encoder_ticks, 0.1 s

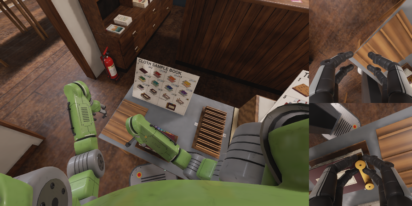R joints -45 -13 18 99 131 133 139, 306 30 874, 0 0 -100, 79 61 0, 10, tips 19 -13 146, 18 12 147, -18 12 146, -18 -12 147. L joints 9 -18 63 61 132 132 -139, 473 262 948, 1 0 -100, 15 -99 0, 34, tips 18 25 147, 18 -25 147, -18 -25 147, -18 25 146. Torso joints 824. Base. Head -10 60. Camera 98 -11 1654, 49 -9 -87, -17 -98 0
1531,1904,2254,3179,3540,3557,3631,10,19,-13,146,18,12,147,-18,12,146,-18,-12,147,2153,1840,2760,2740,3546,3548,466,34,18,25,147,18,-25,147,-18,-25,147,-18,25,146,824,0,0,2048,1934,2730

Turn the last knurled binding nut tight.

1532,1886,2287,3158,3547,3547,3303,13,19,-14,147,18,14,147,-18,14,147,-18,-14,147,2153,1840,2760,2739,3546,3548,466,34,18,25,147,18,-25,147,-18,-25,147,-18,25,147,824,0,0,2048,1934,2730
